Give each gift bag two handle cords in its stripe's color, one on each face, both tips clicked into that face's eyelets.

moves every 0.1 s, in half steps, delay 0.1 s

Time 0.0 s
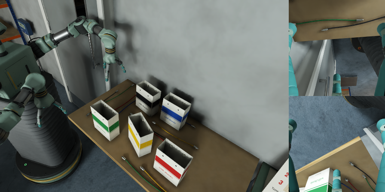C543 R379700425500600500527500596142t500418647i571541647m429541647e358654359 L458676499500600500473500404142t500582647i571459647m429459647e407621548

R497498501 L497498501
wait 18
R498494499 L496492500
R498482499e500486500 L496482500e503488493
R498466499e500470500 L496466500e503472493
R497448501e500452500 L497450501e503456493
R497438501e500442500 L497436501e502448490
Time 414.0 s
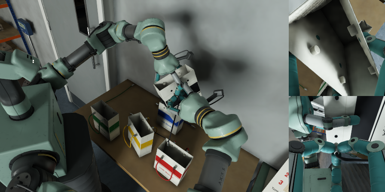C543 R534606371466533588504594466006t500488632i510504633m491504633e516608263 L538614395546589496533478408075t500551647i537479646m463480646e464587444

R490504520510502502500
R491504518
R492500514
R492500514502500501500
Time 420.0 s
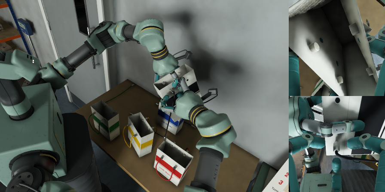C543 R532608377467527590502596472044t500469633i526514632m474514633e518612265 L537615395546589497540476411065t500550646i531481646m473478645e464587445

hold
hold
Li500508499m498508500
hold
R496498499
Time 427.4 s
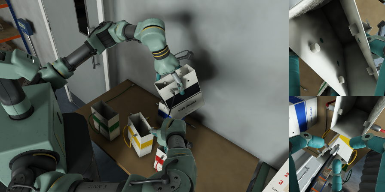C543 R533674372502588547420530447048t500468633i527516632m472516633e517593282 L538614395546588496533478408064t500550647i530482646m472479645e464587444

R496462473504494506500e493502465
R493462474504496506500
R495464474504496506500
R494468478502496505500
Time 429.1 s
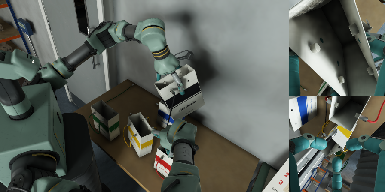C543 R532664364495587550421527445038t500472633i523513631m477513632e513593270 L538614395546588496533478408064t500550647i530482646m472479645e464587444

R498508510t500505500i497498501m503498501
R499520519496500499500t500506500
R501530529i496498500m504497500
R502538533494502498500t500504500i496497500m505497500
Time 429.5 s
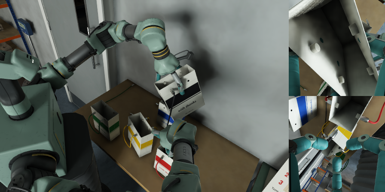C543 R533665365495587549421527445034t500476633i522513633m478513633e514593272 L538614395546588496533478408064t500550647i530482646m472479645e464587444

R504540534494502498500i496497500m505497500
R501534530494502498500t500503500i496497500m505498500
R499526523t500503500i495498500m505497500
R498514514t500504500i495498500m505497500
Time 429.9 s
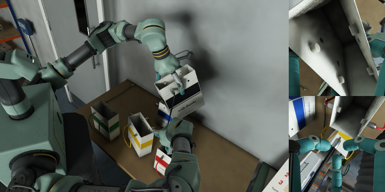C543 R534672371496589546421525444023t500480633i517510633m484509633e517595280 L538614395546588496533478408064t500550647i530482646m472479645e464587444

R498506506498500499500t500504500i495498500m505497500
Rt500504500i496497500m505497500
Rt500505500i496497500m505497500
Rt500505500i496497500m505497500
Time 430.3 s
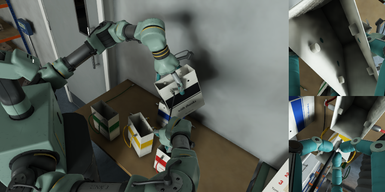C543 R534675373496589545421525444012t500484633i512507633m489506633e518595283 L538614395546588496533478408064t500550647i530482646m472479645e464587444

Rt500500499i495497499m501499499
Rt500501499i498499499m502499498
Rt500506496i494497495m507496494
Ri494497495m508495495
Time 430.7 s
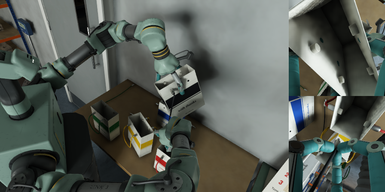C543 R534675373496589545421525444007t500486633i509505633m491505633e518595283 L538614395546588496533478408064t500550647i530482646m472479646e464587444

Rt500507496i493496495m509495494
Rt500508495i493495494m510494493
Ri492495494m510494492
R497498501i491495493m511493491
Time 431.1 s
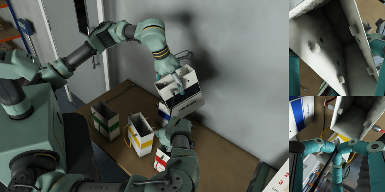C543 R534674373496589545421525444006t500487633i508505633m492505634e518595283 L538614395546588496533478408064t500550647i530482646m472479646e464587444

Rt500509494i490494492
Rt500510494m512492490
Rt500508495i492495494m510494493
Rt500503499i497498498m503498498
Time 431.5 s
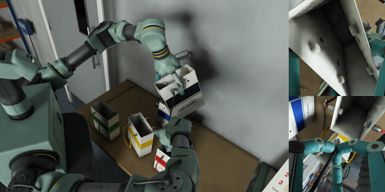C543 R534675373496589545421525444006t500487634i508505633m492505634e518595283 L538614395546588496533478408064t500550647i530482646m472479646e464587444

Rt500499500i501500500m499500500
Rt500497500i502501500m498501500
Rt500496500i503502500m497502500
Rt500495500i504503500m496503500
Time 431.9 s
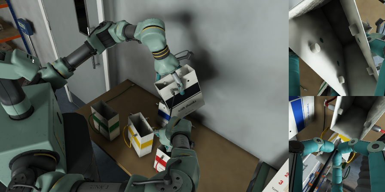C543 R534675373496589545421525444009t500485634i509506633m491506634e518595283 L538614395546588496533478408064t500550647i530482646m472479646e464587444

Rt500489499i511506500m488507499
Rt500484500i517509500m483509499
Rt500488499i514508500
hold
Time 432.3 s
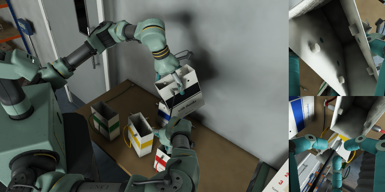C543 R534675373496589545421525444037t500471634i522513633m478513633e518595283 L538614395546588496533478408064t500550647i530482646m472479646e464587444

hold
hold
hold
hold
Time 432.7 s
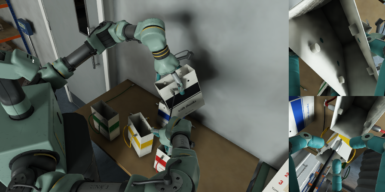C543 R534675373496589545421525444048t500468633i527516633m472516633e518595283 L538614395546588496533478408064t500550647i530482646m472479646e464587444

hold
R496496500
R496494499
R496490494502500501500
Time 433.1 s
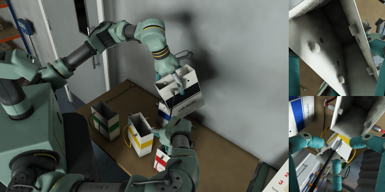C543 R534675373496589545421525444048t500468633i527516633m472516633e518595283 L538614395546588496533478408064t500550647i530482646m472479646e464587444

R496484490
R496476483
R496468477504500500500
R495464474
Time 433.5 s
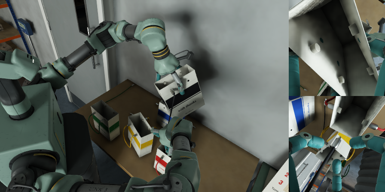C543 R534672371496589546421525444048t500468633i527516633m472516633e517595281 L538614395546588496533478408064t500550647i530482646m472479646e464587444

R494462472506500500500
R493462474
R495464474504500501500
R496472479
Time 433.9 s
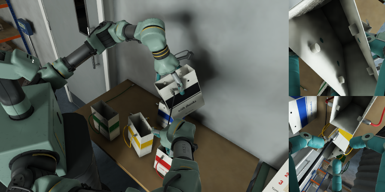C543 R533666366496587549421527445048t500468633i527516633m472516633e515594274 L538614395546588496533478408064t500550647i530482646m472479646e464587444

R497478486502498501500
R497486492502498501500
hold
hold
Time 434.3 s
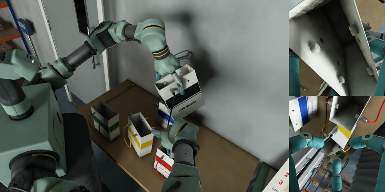C543 R533663363495587550421527445048t500468633i527516633m472516633e513593270 L538614395546588496533478408064t500550647i530482646m472479646e464587444

Rt500504500i497498500m503498500
Rt500503500i497498499m503498499
Rt500508496i489493494m511494494
Rt500501499i497498499m504498499
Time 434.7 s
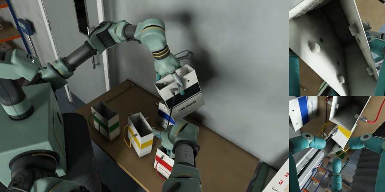C543 R533663363495586550421527445042t500471632i525514632m475514632e513593269 L538614395546588496533478408064t500550647i530482646m472479646e464587444

Rt500500501i501501502m499501502
Rm496502503
hold
hold
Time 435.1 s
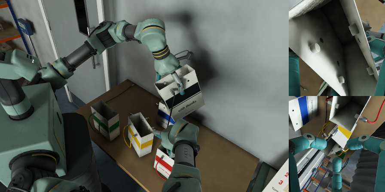C543 R533663363495586550421527445039t500472633i524514633m476514633e513593269 L538614395546588496533478408064t500550647i530482646m472479646e464587444

hold
R496502505
R496508509499502497500
R497520518497502497500
R497530525495502496500t500506500i496498500m504498500
R495538533495502496500i496497500
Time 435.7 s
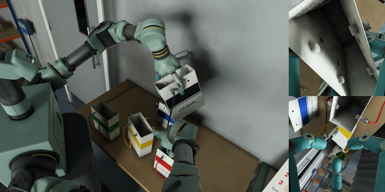C543 R533664364496587550421527445040t500472633i524514633m476514633e514593271 L538614395546588496533478408064t500550647i530482646m472479646e464587444

R497542535496504494500t500505500i495497500m504498500e515502554
R497544535496504494500t500503500i495497500m504498500
R498540532496504494500t500502500i495497500m504498500
R497532525t500503500i495497500m504498500
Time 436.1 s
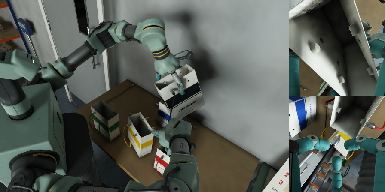C543 R533672370499588547421528446028t500478633i519511633m480511633e516593279 L538614395546588496533478408064t500550647i530482646m472479646e464587444

R497522518t500503500i495497500m504497500
R496512509499502497500t500504500i495497500m504497500
Rt500504500i495497500m504497500
Rt500504500i495497500m505498500
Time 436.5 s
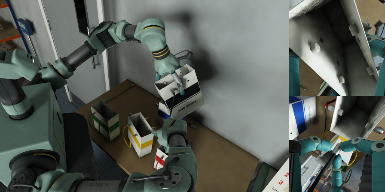C543 R533677374501589546421528446018t500482633i513508633m485508633e518594284 L538614395546588496533478408064t500550647i530482646m472479646e464587444

Rt500505500i495497500m505498500
Rt500505500i495497500m505498500
Rt500500499i499499499m501499499
Rt500506494i490494491m509494492
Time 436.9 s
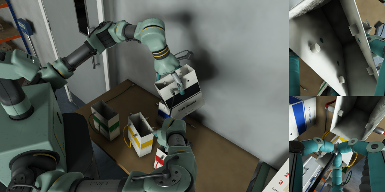C543 R534677374502589546420529447009t500486634i509505634m489507634e517594285 L538614395546588496533478408064t500550647i530482646m472479646e464587444

Rt500513489i482490482m517489483
Rt500518486i478488477m522486477
Rt500517488i479488479m522487479
hold
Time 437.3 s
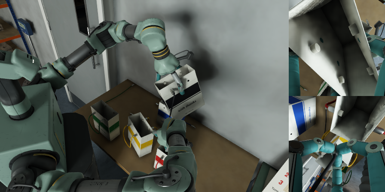C543 R534677374502589546420529447007t500487632i507504632m490507632e517594285 L538614395546588496533478408064t500550647i530482646m472479646e464587444

Rt500517487m522486479
Rm522486478
hold
hold
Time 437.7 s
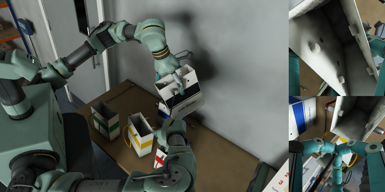C543 R534677374502589546420529447006t500487632i506505632m490507633e517594285 L538614395546588496533478408064t500550647i530482646m472479646e464587444

hold
R498498499
hold
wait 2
R499490491503494499500
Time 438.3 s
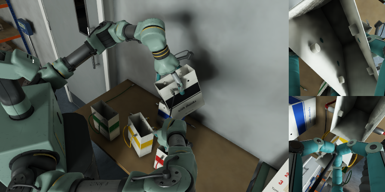C543 R534677374502589546420529447006t500487632i506505632m490507633e517594285 L538614395546588496533478408064t500550647i530482646m472479646e464587444

R506480479506488496500i481487480m522485477
R518460455513476490500
R529444434519466484500
R537424418526454478500
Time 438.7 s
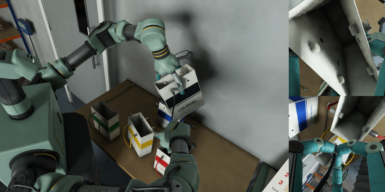C543 R536673369500587550426534441006t500486632i506505632m490507633e517595279 L538614395546588496533478408064t500550647i530482646m472479646e464587444

R541412415530444473500
R538400431536438465500
R534392453539432457500
R529388481542432450500
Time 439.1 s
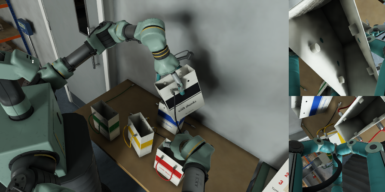C543 R543658356495576564455556430006t500486632i506505632m490507633e512603258 L538614394546588496533478408064t500550647i530482646m472479646e464587444

R526382500543430442500
R524382510545434436500
R523382512547438432500i482487481e510520508
R521384513547444432500t500519486i479487478m523486477e513516516
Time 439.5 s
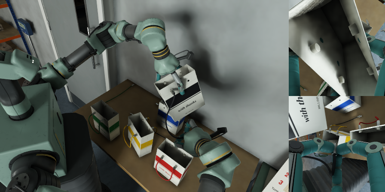C543 R548638356490560579506580440006t500486632i506505632m490507633e511609253 L538614395546588496533478408064t500550647i530482646m472479646e464587444

R519388518547450432500e517510526
R510396530543458435500
R502408544537464440500
R495416556532472446500
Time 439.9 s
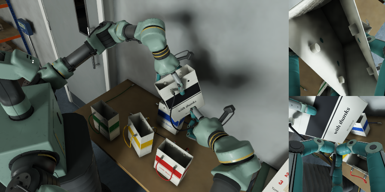C543 R551619359485543589552580470006t500487633i506505632m490508633e513611255 L538614394546588496533478408064t500550647i530482646m472479646e464587444

R491424565528476451500
R489430565527480455500t500516488i482490482m518485481
R489436560523484458500t500514490
R490448548520488467500t500502503i498500503m500495502
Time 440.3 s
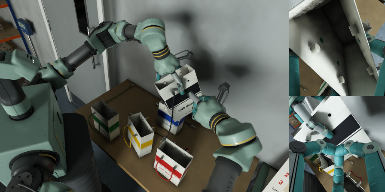C543 R551605370483532593576564492000t500491630i503501629m495507630e517611263 L538614395546588496533478408064t500550647i531482646m472479646e464587444

R492462536514492476500i501501503m501495502
R494478521508494486500t500503501i500501502
R494488510505498493500t500504498i497499498m504496497
Rt500504497i496498497m505496496
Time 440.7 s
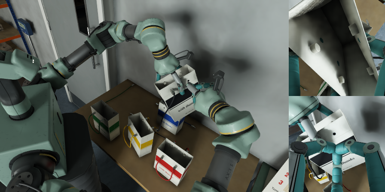C543 R550599376482527595585553501000t500491634i505502633m493505635e519610269 L538614395546588496533478408064t500550647i531482646m472479646e464587444

hold
hold
Rt500503497m504497496
Rt500498498i501501499m500500498
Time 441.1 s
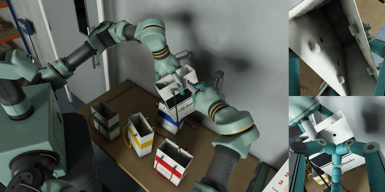C543 R550599376482526595585553501000t500491634i505502633m493504634e519610269 L538614395546588496533478408064t500550647i531482646m472479646e464587444

Rt500488499i513507500m489506499
Rt500480500i522513500m481511499
Rt500480502i521512501m481511500
Rt500487501i514508500
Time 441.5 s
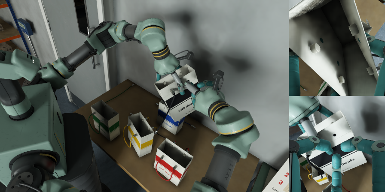C543 R550599376482526595585553501029t500476633i519510632m481511633e519610269 L538614395546588496533478408064t500550647i531482646m472479646e464587444

Rt500495500
Ri502502500m499501500
Rt500501499
hold
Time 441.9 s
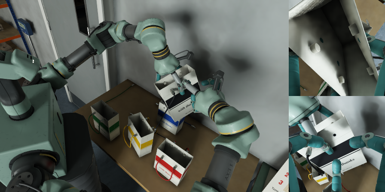C543 R550599376482526595585553501049t500467634i528516633m472516633e519610269 L538614395546588496533478408064t500550647i531482646m472479646e464587444

hold
R496496500
R497496497
R500494485
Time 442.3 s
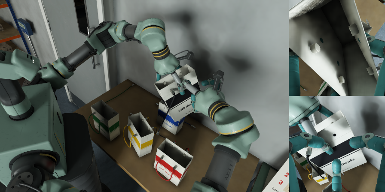C543 R550599376482526595585553501048t500468633i528516633m472516633e519610269 L538614395546588496533478408064t500550647i531482646m472479646e464587444

R504494469497500503500
R503504460491504511500
R499520459484510524500
R490544466475516542500
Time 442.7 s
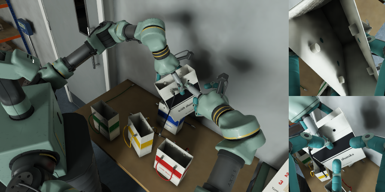C543 R551599370482528594583556499048t500468633i528516633m472516633e518610267 L538614395546588496533478408064t500550647i531482646m472479646e464587444

R483564474465524555500
R476578480459530565500
R473584481455536568500
R473586481455540568500e487478484
